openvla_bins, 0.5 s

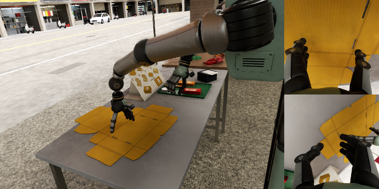R 193 -19 1154, -27 95 17, -81 -13 -57, 44, tips 0 -32 145, 23 30 146, 0 30 146, -23 30 146. L -113 159 1111, 8 92 38, -58 35 -73, 126, tips 0 76 145, 23 -74 147, 0 -74 147, -23 -74 147. Base. Camera 614, -9 -92 -39

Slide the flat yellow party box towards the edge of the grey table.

128 128 127 128 128 128 91 128 128 128 128 128 128 128 128 128 128 128 128 131 150 140 130 127 128 255 128 128 128 128 128 128 128 128 128 128 128 128 128 128 128
